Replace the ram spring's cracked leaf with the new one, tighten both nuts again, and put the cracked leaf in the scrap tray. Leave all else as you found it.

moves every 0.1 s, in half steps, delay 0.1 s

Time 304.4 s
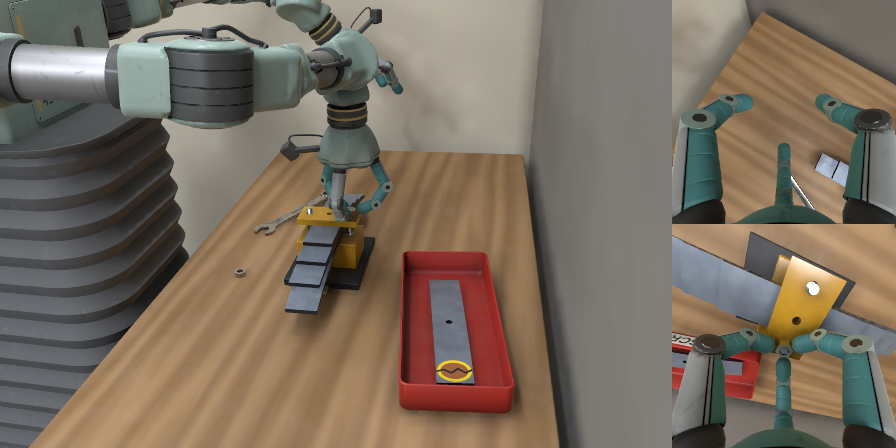C526 R502614480500600500528500596022t500480632i516510633m484509632e464544420 L518586561561579513562464431080t500548647i541476647m459476647e444535612

R497498498500370500500
R498498499500370500500
R498496499500370500500
R497496498500368500500
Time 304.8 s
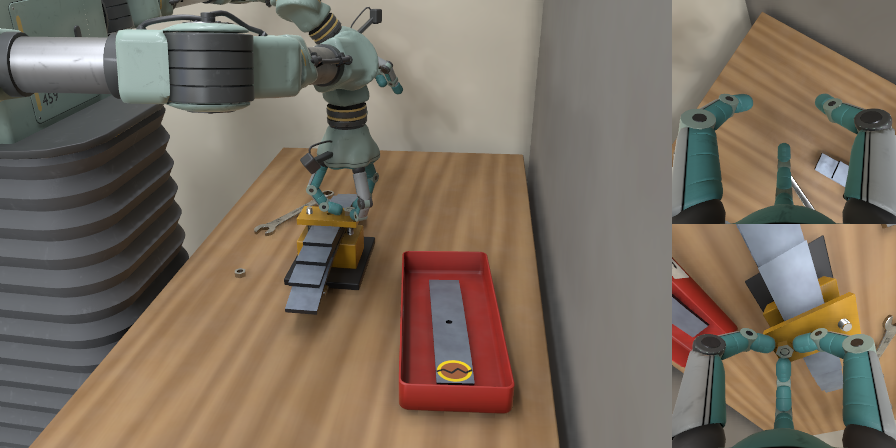C526 R502614480500600500453499588023t500480632i517510633m483509633e465540421 L518586561561579513562464431080t500548647i541476647m459476647e444535612

R497496498500368500500
R497498498500368500500
R498498499500370500500
R497498498500370500500
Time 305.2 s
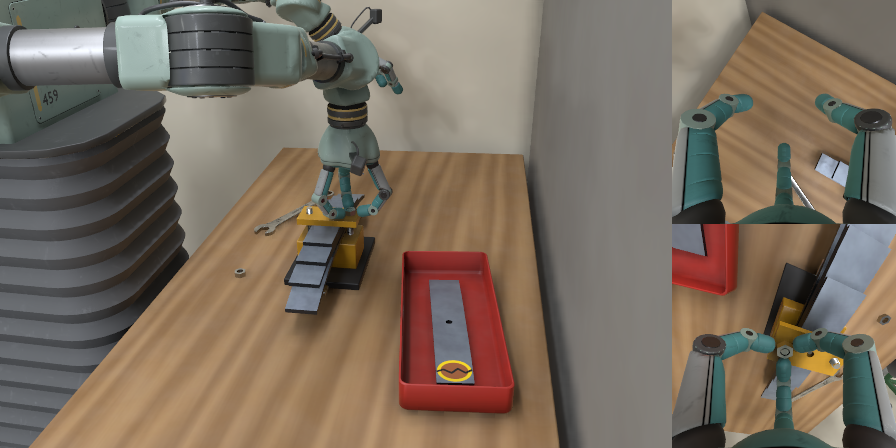C526 R502614480499600500404499527023t500480632i517510633m483509633e465537422 L518586561561579513562464431080t500548647i541476647m459476647e444535612

R497498498501368498500
R497496498501368498500
R497496498500368500500
R496496499500370500500
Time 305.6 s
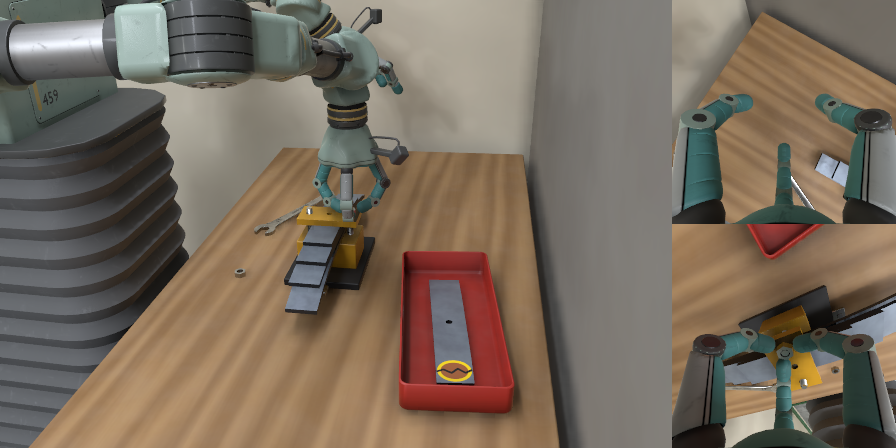C526 R502614479500600500414500449023t500480632i517510633m483509633e465534423 L518586561561579513562464431080t500548647i541476647m459476647e444535612

R497498498500368500500
R498498499500368500500
R497498498500368500500
R497496498500370500500
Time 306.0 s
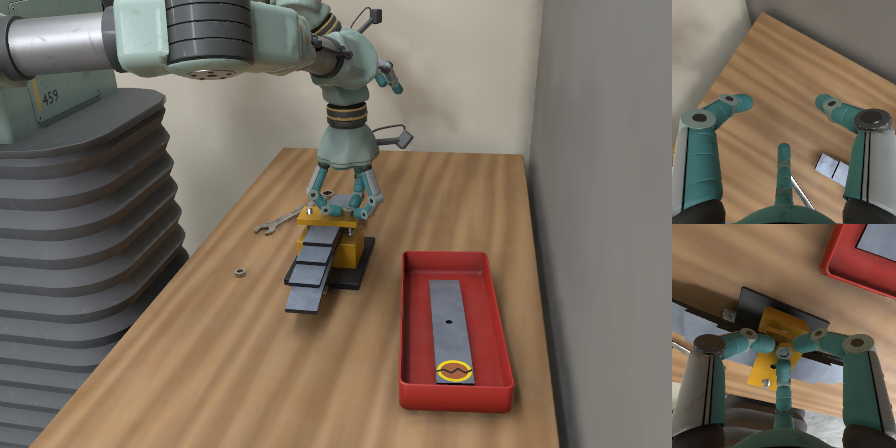C526 R502614479500600499477499403023t500480632i517510633m483509633e465532424 L518586561561579513562464431080t500548647i541476647m459476647e444535612

R497496498500370500500
R497496498500368500500
R497498498500368500500
R497498498500368500500
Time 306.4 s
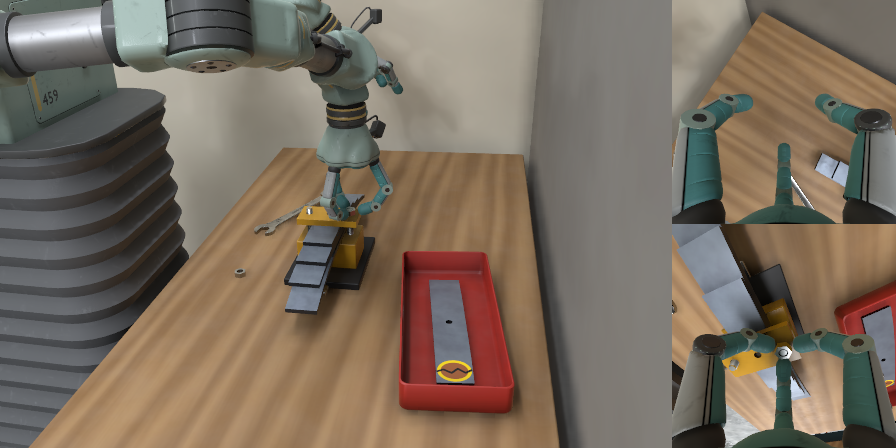C526 R502614479500600499554499416023t500480632i517510633m483509633e464530425 L518586561561579513562464431080t500548647i541476647m459476647e444535612

R497498498500370500500
R498498499500368500500
R498498499500392500500
R497496498500436500500
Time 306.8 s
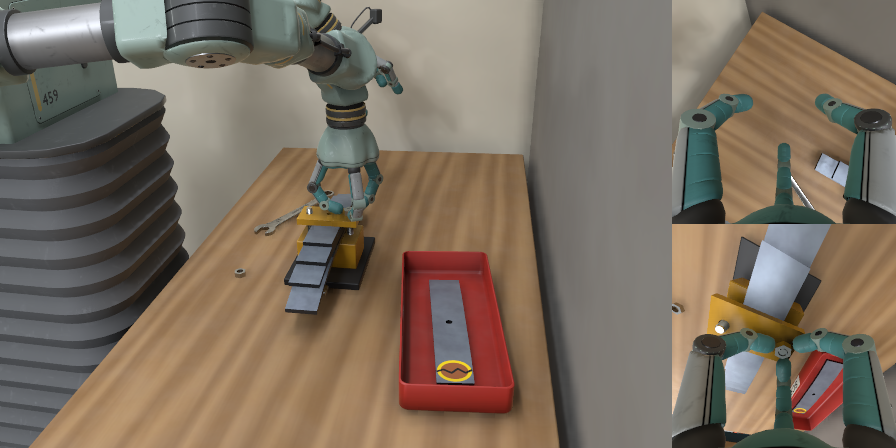C526 R502614479501600500598499481023t500480632i517510633m483509633e464529425 L518586561561579513562464431080t500548647i541476647m459476647e445535612

R497496498
hold
Rt500505500i496498500m505498500
R496498499500500500500
